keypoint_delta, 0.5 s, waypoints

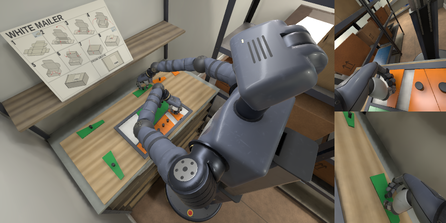R -173 853 798, 0 100 0, -99 0 14, 24, tips 15 26 124, 24 66 126, 6 66 126, -9 40 66, -21 39 60. L 63 842 568, 3 100 -3, -99 4 14, 7, tips 15 -35 124, 24 -56 125, 6 -57 125, -10 -42 56, -22 -41 51. Base. Camera 889, 1 83 56, 100 -1 0

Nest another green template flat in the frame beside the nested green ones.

R500505500484500503516500499t500507500i500490500m500490500l500500500 L483506479507500500494500502t502488496i497509497m500504498r500500500l501501500 B500500500
